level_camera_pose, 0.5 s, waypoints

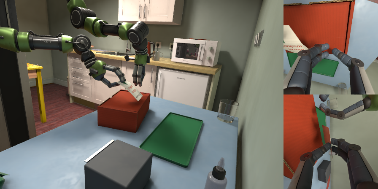R -79 181 721, 92 31 -24, 30 -95 -8, 0, tips 0 -7 144, 12 7 146, -12 7 146. L 3 204 805, -2 100 -9, 35 10 93, 6, tips 0 12 145, 12 -12 146, -12 -12 146. Base. Camera 358, 2 31 95, 100 -7 0
R480545430592531476530405492000t500500500i500500500m500500500 L501551451498600491535510593006t500500500i500500500m500500500 B500500500

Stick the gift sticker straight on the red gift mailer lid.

R480545437592531477531405493000t500505498i500495497m500495497 L502551451498599490523510597002t500497500i500504499m500504499
